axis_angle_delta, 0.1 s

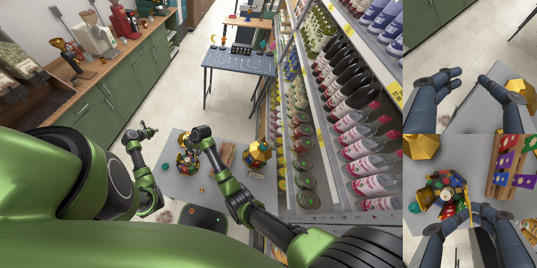R 432 155 239, -1 -14 -99, 5 -99 14, 0, tips 0 -7 143, 12 7 146, -12 7 146. L 510 512 211, 51 35 -79, 59 -81 2, 27, tips 0 23 146, 12 -22 147, -12 -21 147. Base. Camera 101 22 1006, 52 15 -84, 27 -96 0

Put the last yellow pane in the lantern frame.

right position: 0.0 0.0 -1.2; rotation: 0.99 -0.04 0.11 0.1; gripper: 0.1; thumb: 0.0 3.7 -2.9; index: 0.0 -3.3 -2.3; middle: 0.0 -3.3 -2.2
left position: 0.0 0.0 0.0; gripper: 2.8; thumb: 0.0 0.0 0.0; index: 0.0 0.0 0.0; middle: 0.0 0.0 0.0
base: 0.0 0.0 0.0
